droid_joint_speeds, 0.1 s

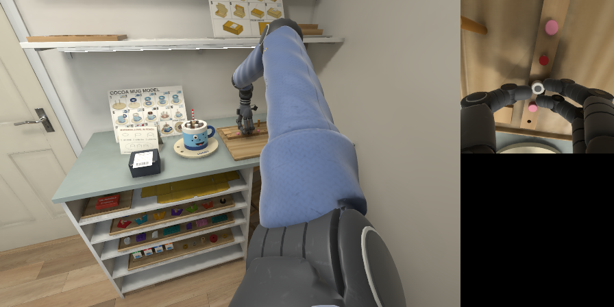R joints -41 124 -20 58 -37 54 -53, 576 -1060 31, 0 3 -100, -83 55 2, 10, tips 0 -19 158, 15 18 160, -15 8 159. Torso joints 622. Base. Head -60 32. Camera 100 -88 560, 43 -73 -53, -86 -51 0

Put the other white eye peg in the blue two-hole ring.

[0.06, 0.03, -0.06, -0.01, -0.02, 0.05, -0.02, 0.95, 0.000, 0.000, 0.000, 0.000, 0.000, 0.000, 0.000, 0.000, 0.000, 0.000, 0.000, 0.000, 0.00, 0.00, 0.00]
